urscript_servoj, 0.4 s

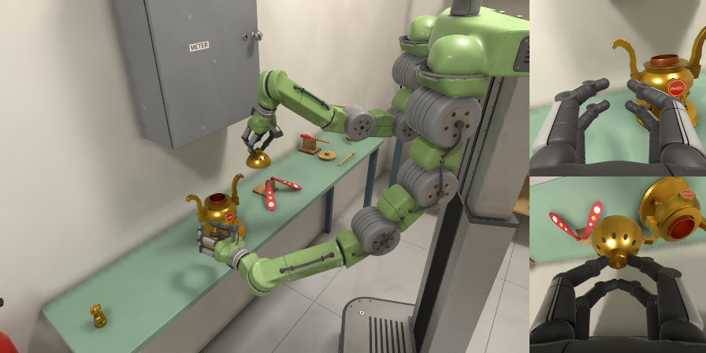R joints -27 7 79 40 35 -146 18, 578 -51 300, 34 -24 -91, 57 82 -1, 23, tips 18 -19 145, 18 20 146, -18 5 140, -18 -5 140. L joints 25 -1 31 49 116 -70 -5, 659 227 134, 83 -56 0, -55 -81 -19, 24, tips 19 20 146, 18 -20 147, -18 -20 146, -18 20 147. Torso joints 720. Base. Camera 269 969 788, 23 -84 -50, -97 -24 -4
servoj([-0.4637, 0.1188, 1.3721, 0.7027, 0.6167, -2.5469, 0.3172]) # right
rq_move(209) # right
set_thumb([0.018, -0.019, 0.145]) # right
set_index([0.018, 0.020, 0.146]) # right
set_middle([-0.018, 0.005, 0.140]) # right
set_ring([-0.018, -0.005, 0.140]) # right
servoj([0.4289, -0.0121, 0.5369, 0.8520, 2.0242, -1.2136, -0.0870]) # left
rq_move(206) # left
set_thumb([0.019, 0.020, 0.146]) # left
set_index([0.018, -0.020, 0.147]) # left
set_middle([-0.018, -0.020, 0.146]) # left
set_ring([-0.018, 0.020, 0.147]) # left
set_torso([0.720])
set_base([0.000, 0.000, 0.0000])

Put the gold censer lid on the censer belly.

servoj([-0.5883, 0.4409, 1.1181, 0.5833, 0.5276, -2.3854, 0.1619]) # right
rq_move(239) # right
set_thumb([0.018, 0.007, 0.132]) # right
set_index([0.018, -0.018, 0.125]) # right
set_middle([-0.018, -0.015, 0.128]) # right
set_ring([-0.018, 0.015, 0.129]) # right
servoj([0.4297, -0.0121, 0.5367, 0.8522, 2.0258, -1.2163, -0.0870]) # left
set_middle([-0.018, -0.019, 0.146]) # left
set_base([0.000, 0.000, 0.0002])
